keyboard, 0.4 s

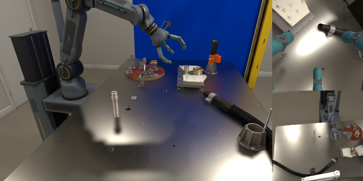R 179 238 875, 68 73 1, 10 -8 -99, 88, tips 0 -52 147, 45 26 146, -45 26 146. Camera 468, -2 44 90, 100 4 0

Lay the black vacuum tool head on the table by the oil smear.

> d75 f49 s26 k7 e9 j1
